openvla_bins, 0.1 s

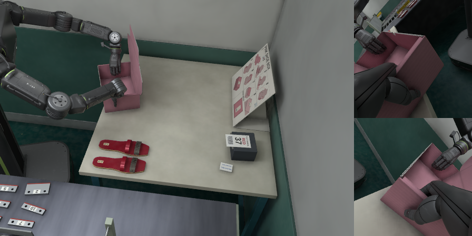R -320 -71 1725, -4 76 65, -25 -64 73, 4, tips 16 34 104, 17 50 104, 3 51 104, -10 52 102, -24 51 92. L -369 -267 1931, -5 64 77, 2 -77 64, 2, tips 15 -37 103, 16 -54 104, 4 -51 103, -10 -48 101, -23 -50 91. Base. Camera 2045, 6 -70 -71

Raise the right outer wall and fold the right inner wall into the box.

128 129 129 128 128 128 0 128 128 128 128 128 128 128 128 128 128 128 128 130 129 128 128 128 128 128 128 128 0 128 128 128 128 128 128 128 128 128 128 128 128 128 128 128 128 128 128
